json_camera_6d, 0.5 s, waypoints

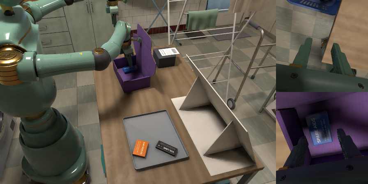R -54 -175 1156, 12 70 70, 35 64 -69, 57. L -155 -449 1293, 0 73 68, 26 66 -71, 38. Base. Camera 726, 0 -74 -68
{"right": {"position": [-0.054, -0.175, 1.156], "rotation": [0.930, -0.326, 0.168, 0.347, 0.636, -0.689], "gripper": 0.057}, "left": {"position": [-0.155, -0.449, 1.293], "rotation": [0.965, -0.183, 0.190, 0.264, 0.657, -0.706], "gripper": 0.038}, "base": [0.000, 0.000, 0.000]}

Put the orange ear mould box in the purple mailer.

{"right": {"position": [-0.040, -0.123, 1.048], "rotation": [0.815, -0.472, 0.335, 0.570, 0.555, -0.605], "gripper": 0.065}, "left": {"position": [-0.155, -0.449, 1.293], "rotation": [0.964, -0.180, 0.194, 0.264, 0.658, -0.705], "gripper": 0.038}, "base": [0.000, 0.000, 0.001]}
